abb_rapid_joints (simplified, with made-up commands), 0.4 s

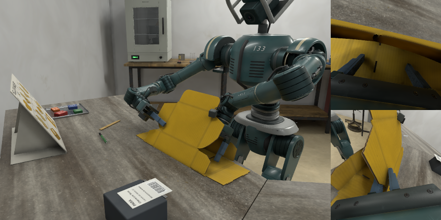R joints 44 42 -48 83 121 -79 -117, 456 -117 83, -21 88 -42, 73 43 53, 15. L joints 89 25 -120 126 36 -80 117, 405 78 18, 58 2 -81, 3 -100 0, 110. Torso joints 453. Base. Camera 1037 750 466, -54 -79 -30, -82 57 -1
T_ROB_R: MoveAbsJ [44.4,42.0,-47.7,83.0,121.0,-78.6,-117.1], v10, fine, tool0;
T_ROB_R: g_MoveTo 14.6;
T_ROB_L: MoveAbsJ [88.7,24.7,-119.5,125.7,35.9,-80.5,117.0], v10, fine, tool0;
T_ROB_L: g_MoveTo 110.0;
Set_torso [452.9];
Set_base [0.0,0.0,0.0];

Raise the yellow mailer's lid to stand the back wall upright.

T_ROB_R: MoveAbsJ [41.0,45.0,-47.0,89.6,117.6,-73.8,-124.9], v80, fine, tool0;
T_ROB_R: g_MoveTo 14.2;
T_ROB_L: MoveAbsJ [87.7,24.4,-119.6,124.4,36.3,-79.1,117.1], v20, fine, tool0;
Set_torso [451.5];
Set_base [-0.1,-0.1,0.0];
